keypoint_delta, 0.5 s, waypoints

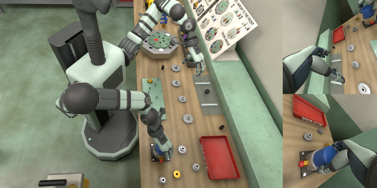R 123 745 218, -1 100 0, 66 1 -75, 71, tips 12 -3 104, 18 81 105, 3 81 105, -11 81 102. L 268 602 568, -1 100 -1, -61 1 79, 81, tips 13 10 103, 18 -89 104, 3 -89 105, -11 -90 102. Base. Camera 845, 3 83 56, 100 -4 0

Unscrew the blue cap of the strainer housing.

R501500501566501510437500488t500502500i500491500m500491500r500491500 L500500500 B500500500
